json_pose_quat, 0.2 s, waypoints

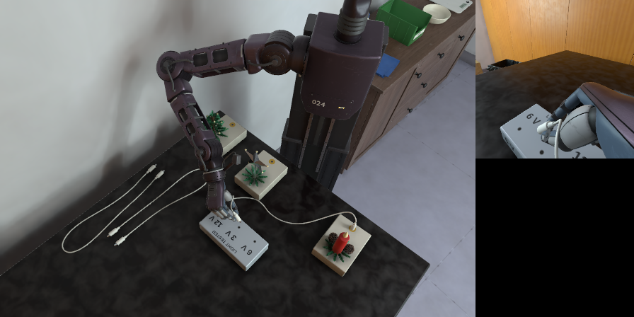R 408 -193 1111, 12 62 -78, 99 -10 7, 1, tips 12 29 105, 14 48 106, 6 37 57, -8 35 51, -18 34 45. Base. Camera 856 -52 2071, -55 -16 -82, -28 96 0
{"arm": {"position": [0.408, -0.193, 1.111], "rotation": [0.198, -0.693, -0.640, -0.268], "gripper": 0.001, "thumb": [0.012, 0.029, 0.105], "index": [0.014, 0.048, 0.106], "middle": [0.006, 0.037, 0.057], "ring": [-0.008, 0.035, 0.051], "little": [-0.018, 0.034, 0.045]}, "base": [0.000, 0.000, 0.000]}

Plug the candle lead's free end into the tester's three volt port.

{"arm": {"position": [0.407, -0.193, 1.106], "rotation": [0.219, -0.712, -0.608, -0.275], "gripper": 0.000, "thumb": [0.013, 0.036, 0.103], "index": [0.014, 0.041, 0.104], "little": [-0.017, 0.034, 0.045]}}
